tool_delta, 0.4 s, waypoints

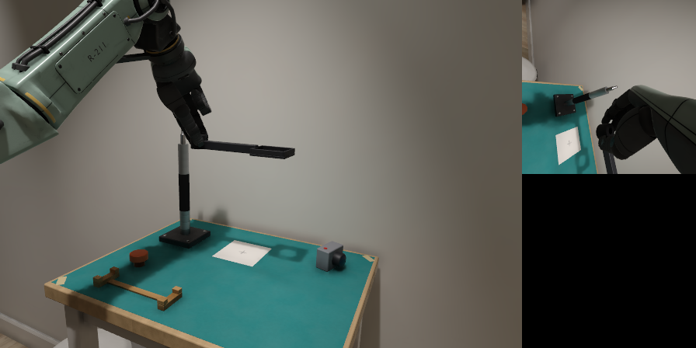R -124 80 682, 42 91 7, -18 1 98, 20, tips 19 37 148, 31 77 150, 7 76 150, -14 51 67. Camera 347, 1 22 98, 100 -3 0

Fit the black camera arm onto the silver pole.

R503601440498501497485t503526492i498486496m500489496r500499500
